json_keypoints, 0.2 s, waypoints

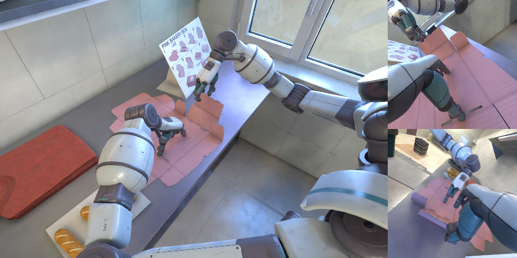R 740 -78 124, -1 12 -99, -9 99 12, 33, tips 23 21 138, 23 95 139, 8 54 93. L 700 143 17, 1 0 -100, -8 100 0, 86, tips 22 15 151, 22 -128 153, 9 -55 93. Camera 237 505 738, 47 -49 -73, -69 -72 4
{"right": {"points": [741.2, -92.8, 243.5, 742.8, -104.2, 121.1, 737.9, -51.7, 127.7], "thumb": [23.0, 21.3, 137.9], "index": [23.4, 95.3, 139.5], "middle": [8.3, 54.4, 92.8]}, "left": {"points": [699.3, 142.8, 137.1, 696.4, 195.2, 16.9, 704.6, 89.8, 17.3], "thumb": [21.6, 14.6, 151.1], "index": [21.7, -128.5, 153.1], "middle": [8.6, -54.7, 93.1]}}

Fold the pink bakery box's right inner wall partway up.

{"right": {"points": [740.1, -56.1, 262.4, 741.3, -66.1, 140.2, 736.7, -15.7, 146.6], "thumb": [23.2, 23.7, 138.0], "index": [23.3, 95.3, 139.4], "middle": [8.3, 54.4, 93.2]}, "left": {"points": [699.9, 143.4, 125.5, 696.8, 186.8, 4.8, 704.0, 96.1, 6.3], "thumb": [22.5, 8.6, 152.6], "index": [21.8, -132.7, 151.1], "middle": [8.5, -54.5, 93.5]}}
